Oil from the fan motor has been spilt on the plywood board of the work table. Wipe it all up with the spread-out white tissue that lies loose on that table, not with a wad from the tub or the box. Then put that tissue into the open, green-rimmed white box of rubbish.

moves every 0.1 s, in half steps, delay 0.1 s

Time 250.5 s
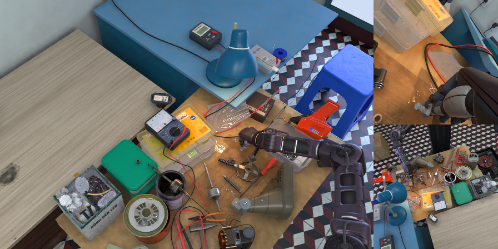C556 R569804430505599510439495579000t511539605i519543606m503542607r490539602l477540592e625726371

R504500501
R501500504
hold
R496500501t503515494i497489495m500493496
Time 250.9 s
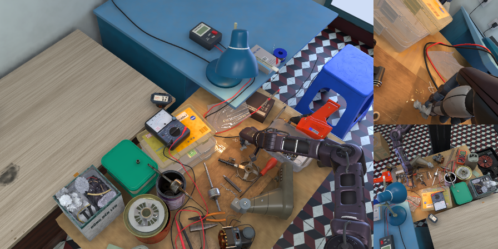C556 R569804431505599510439495579000t512539605i519543606m503542607r490539602l477540592e625726371

R494500500t502511496i498491496m500494497
R493498499t502509497i499491497
R494498497m501495498
R494498494
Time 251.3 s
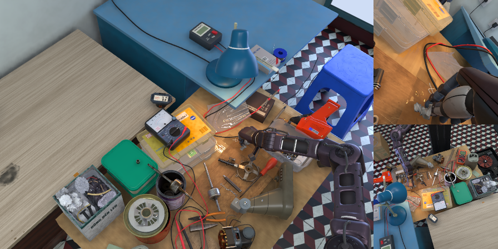C556 R568804431505599510439495579000t511539605i520543606m502542607r490539602l477540592e624726371

Ri497492497
R500500492t502510497
R503500491t502511496i497491496m501495497
R504498493t503513496i498490496
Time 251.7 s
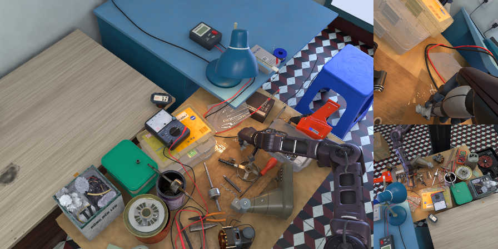C556 R568804430505599511439495579000t511538605i518543606m502541607r490539602l477540592e624726371

R506500497
R507500499
R506500500t503513496
R504498501
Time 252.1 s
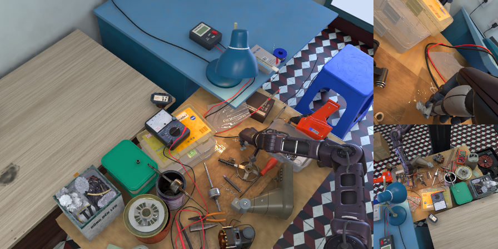C556 R569804430505599511439495579000t511539605i518543606m502542607r490539602l477540592e625726371

R503498503
R503498503
R500500503
R499500504t503514495i499489496
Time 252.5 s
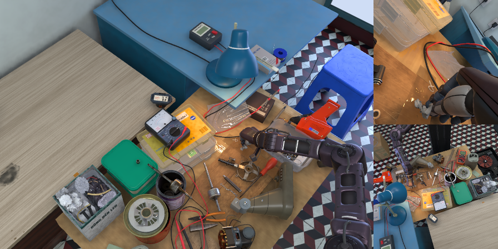C556 R570804431505599510439495579000t511539605i518543606m502542607r490539602l477540592e625726371

R496498504m502494497
R494498503
R493500501i497489496
R493500499
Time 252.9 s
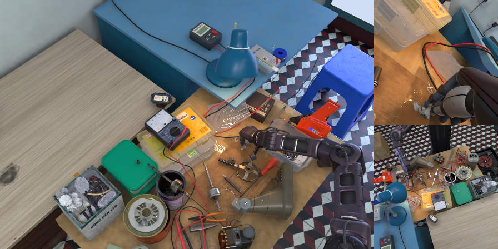C556 R569804432505599510439495579000t512538605i520542606m504542607r490539602l477540592e624726371

R493500496
R493500496t502516494
R494500494i498489495
R496500493t502513495i498490496m500494497
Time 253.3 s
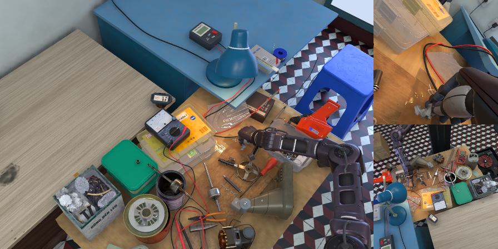C556 R568804432505599511439495579000t512538605i519543606m504542607r490539602l477540592e624726371

R497500492t502512496i498491496
R499500493t501510497i497492497m500495497
R500500492t502512496i498491496m501494497
R501500493t502509497i498491497m501495497
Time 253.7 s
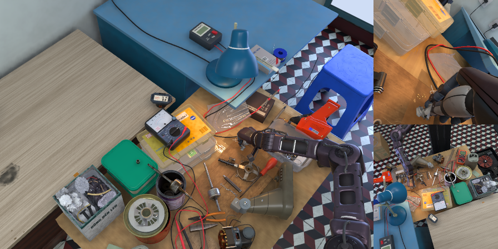C556 R567804431505599511439495579000t511539605i519543606m503542607r490539602l477540592e624726371

R504498493
R506500494
R507500496
R506498497t502510497
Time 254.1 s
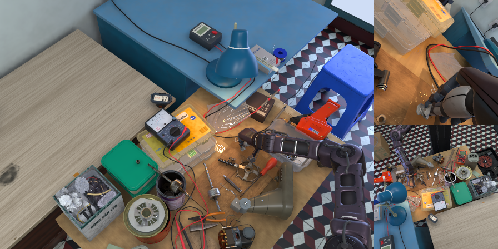C556 R568804430505599511439495579000t512538605i519543606m503542607r490539602l477540592e625726371

hold
hold
Rt502511497
hold
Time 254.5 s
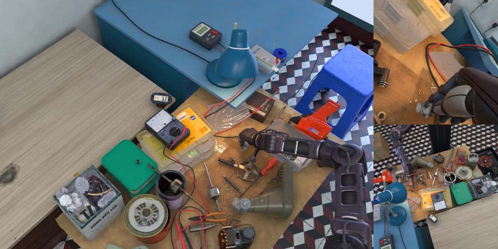C556 R569804429505599510439495579000t512538605i519543606m503542606r490539602l477540592e626726371

Rt502512496
Ri498490496
Rm500494497
R501500499
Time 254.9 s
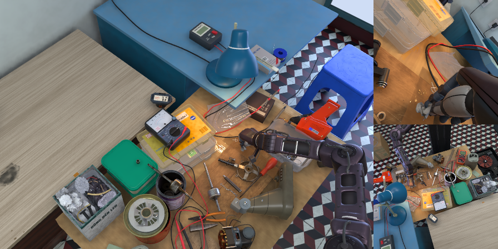C556 R569804429505599510439495579000t512538605i520543606m503542606r490539602l477540592e626726371

R504500499
R506498500t502513495
R506498503i497490496
R504498504t502514495
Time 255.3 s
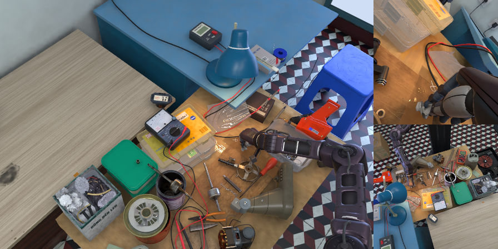C556 R570804430505599510439495579000t512538605i520542606m502541606r490539602l477540592e626726371

R501500504
R499500504
R499498504t502515495
R499498504
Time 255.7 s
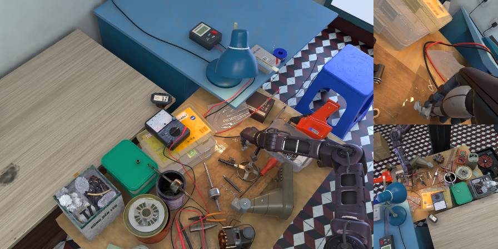C556 R570804431505599510439495579000t512538605i520542606m502541606r490539602l477540592e625726371

R497500503
R494500503t503516494i497489495
R494498503
R493498501
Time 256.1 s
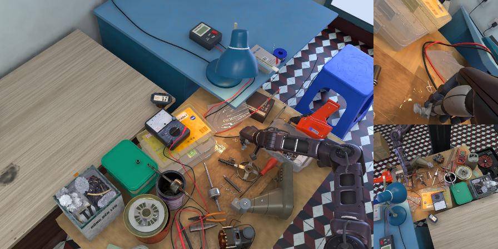C556 R570804432505599510439495579000t512539605i520543606m502541606r490539602l477540592e624726371

R493498499m502494497
R493498499
R494498497t503516494
R494500497t502516494i497488495
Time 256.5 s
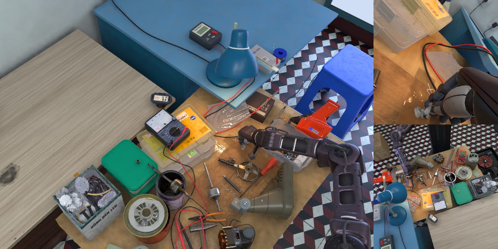C556 R568804432505599510439495579000t512539605i520543606m504542607r490539602l477540592e624726371

R494500494m500493496
R496498493t502517493
R496498493
R497500492
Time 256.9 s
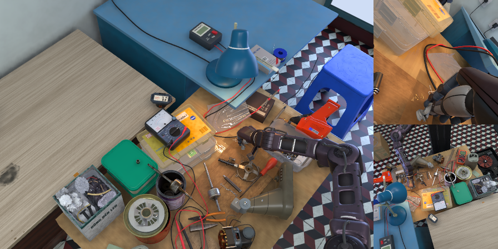C556 R567804432505599511439495579000t512539605i521543606m503541606r490539602l477540592e623727372

R497500492
R500498492
R501498493
R503500491
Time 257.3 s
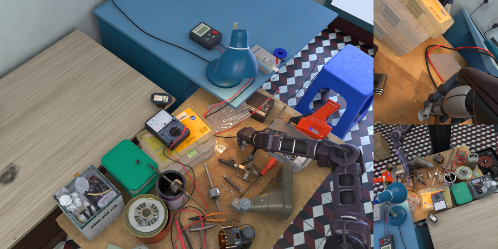C556 R567804430505599511439495579000t512539605i521542606m502541606r490539602l477540592e624727371

R503500491
R504498490
R506498489
R505498486
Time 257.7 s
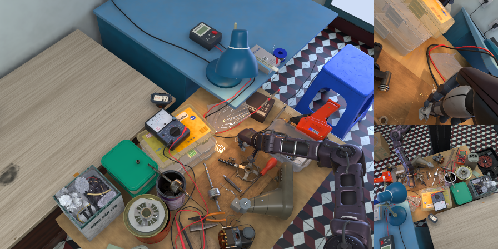C556 R568804429505599510439495579000t512539605i521542606m502541606r490539602l477540592e625726371

R505498486
R503500489
R500500492
R500500492
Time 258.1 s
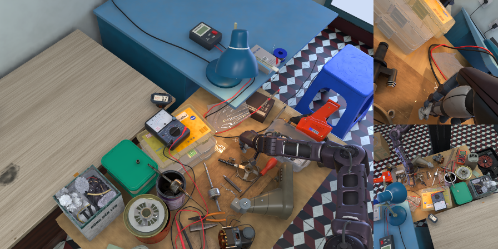C556 R569804427505599511439495579000t512539605i521542606m502541606r490539602l477540592e627726370

R500498492
R500498492
R503498494
hold
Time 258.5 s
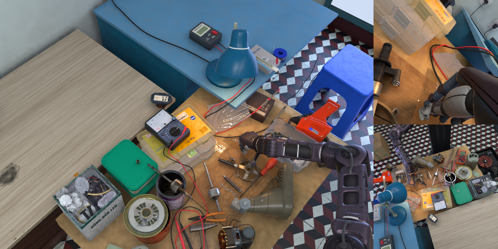C556 R569804425505599511439495579000t512539605i521542606m502541606r490539602l477540592e628726370

R504498499
R506500500
R504500501
R501498504
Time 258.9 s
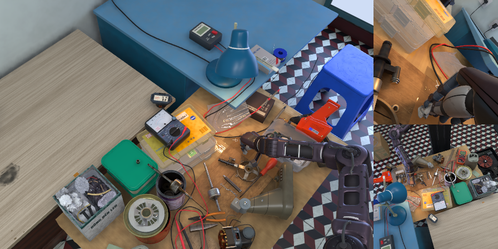C556 R570804426505599511439495579000t512539605i521542606m502541606r490539602l477540592e628725370

R499498504
R497498503
R494498500
R492496500
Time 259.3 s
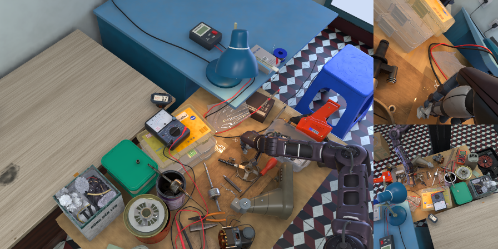C556 R570804427505599510439495579000t512539605i521542606m502541606r490539602l477540592e628726370

R489492497
R484486496
R482482493
hold
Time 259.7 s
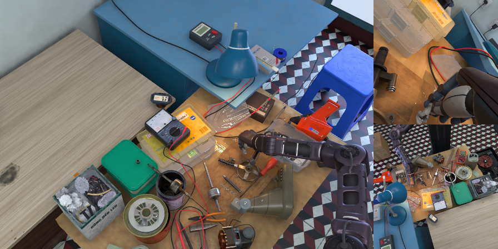C556 R567802426505599510439495579000t512539605i521542606m502541606r490539602l477540592e627725370

R494494497
hold
hold
R499498499
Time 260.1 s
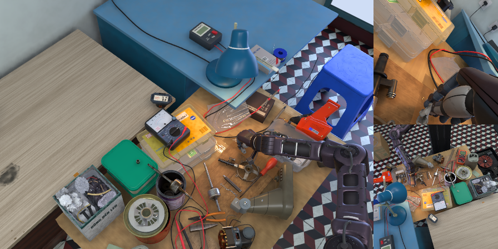C556 R566801426505599510439495579000t512539605i521542606m502541606r490539602l477540592e627725371

R489494497
R479488496
R470486496e482494507
R470488496
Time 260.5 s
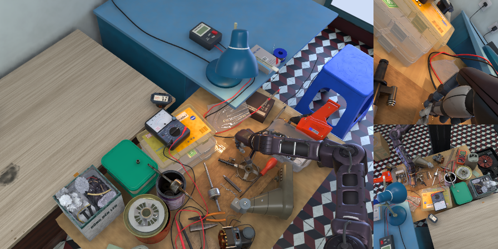C556 R563800426505599511439495579000t512539605i521542606m502541606r490539602l477540592e626725371

R480492497
R491496497
hold
hold
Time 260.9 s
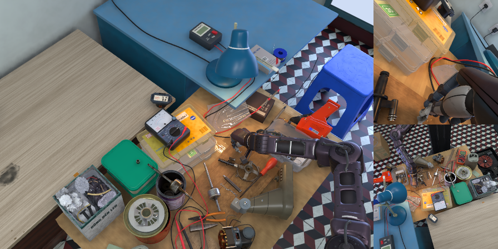C556 R560799426505599510439495579000t512539605i521542606m502541606r490539602l477540592e623725372

hold
R510504501501510499500
R521512504501520496500
R528514505501524496500
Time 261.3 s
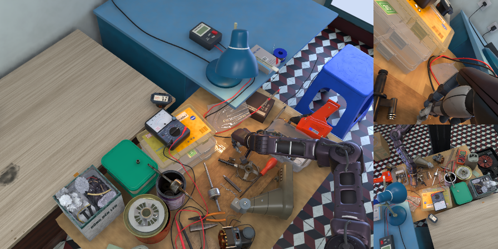C556 R561800426506599511443495582000t512539605i521542606m502541606r490539602l477540592e623725372

R526514505503522497500
R520510505503516497500
R514506505
R510502507
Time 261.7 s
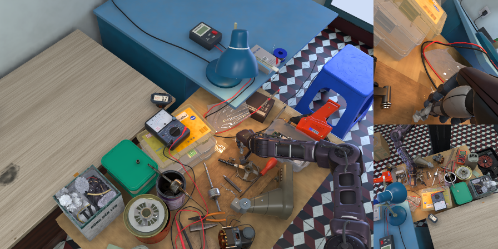C556 R566802427510599511454495589000t512539605i521543606m502541606r490539602l477540592e623726371

R510502507
R509502506
R509504506
R509502506
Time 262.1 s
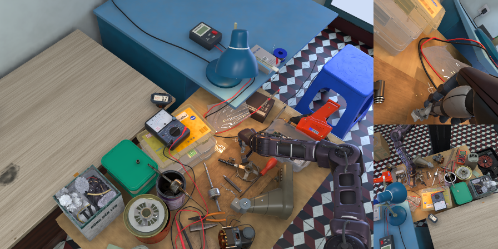C556 R568803429510599511454495589000t512539605i521543606m502541606r490539602l477540592e624726371

R507502504
R507500504
R504500504
R504498504
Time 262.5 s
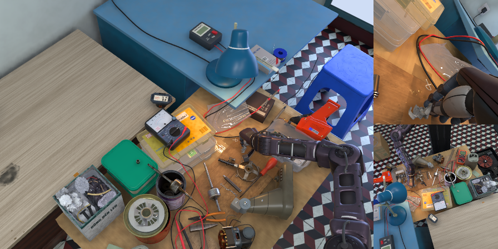C556 R570804430510599511454495589000t512539605i521543606m502541606r490539602l477540592e624727371

R503498503
R504498504
R504498504
R503498503
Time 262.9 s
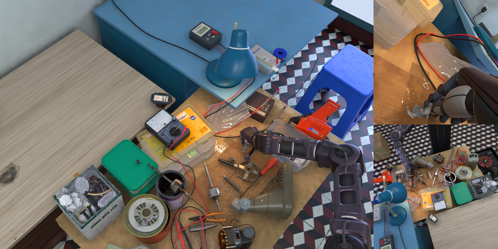C556 R571804431510599511454495589000t512539605i521543606m502541606r490539602l477540592e624727371

R504498501
R506498503
R504498504
R504498504
